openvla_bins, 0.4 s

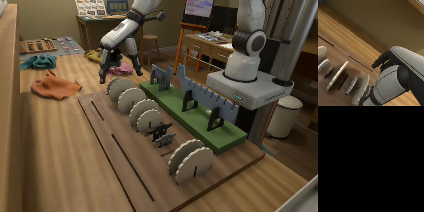R -143 -116 726, -1 87 50, -85 25 -46, 89, tips 22 -10 177, 21 138 179, 9 62 105, -14 57 93, -30 56 84. Camera 405, 3 -85 -52

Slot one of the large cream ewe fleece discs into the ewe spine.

127 157 145 128 128 129 159 128 126 127 128 132 127 128 128 130 128 127 129 128 128 130
